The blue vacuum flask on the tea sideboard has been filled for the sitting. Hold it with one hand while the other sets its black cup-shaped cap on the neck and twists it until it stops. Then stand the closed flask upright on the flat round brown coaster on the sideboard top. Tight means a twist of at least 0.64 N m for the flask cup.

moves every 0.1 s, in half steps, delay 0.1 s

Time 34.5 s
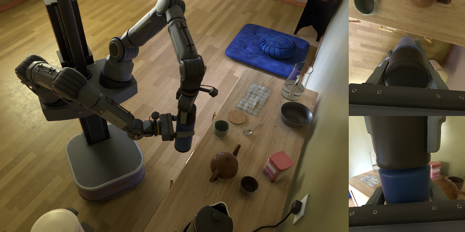C549 R536722431599500513513500401071e425664426 L529706430500600500448500414072e510633505

R499496503500498500500 L496498502498552501500
L496496500500532500500
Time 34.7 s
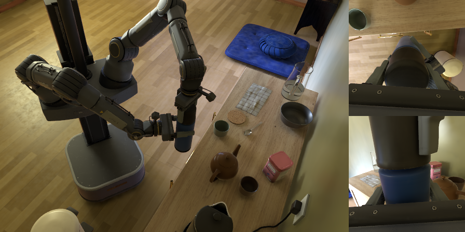C549 R536722431599501513513500401071e425664427 L529706430500600500430500429072e511634506

L495498502500520500500
R496496506
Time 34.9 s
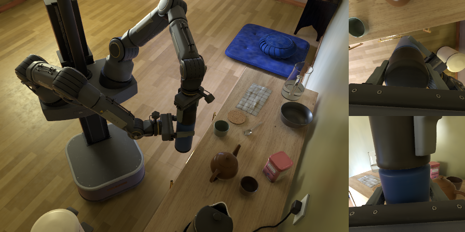C549 R536722430600500509509500400071e425664427 L529706430500600500426500433072e511634506

L495496502
hold
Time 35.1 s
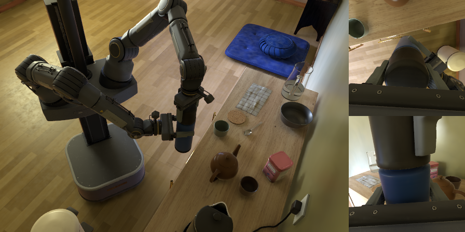C549 R536722430600501509509500400071e425664427 L529706430500600499426500433072e511634506

hold
R496498506502488499538
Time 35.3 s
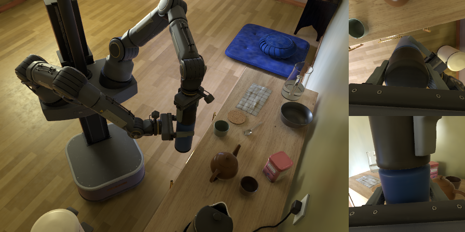C549 R536722430600501509509500400071e425663427 L529706430500600499426500433072e511634506

hold
hold
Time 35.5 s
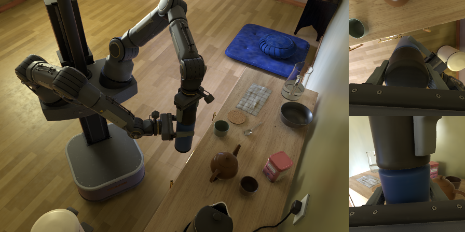C549 R536722430600501509509500400071e425664427 L529706430500600500426500433072e511634506

hold
hold
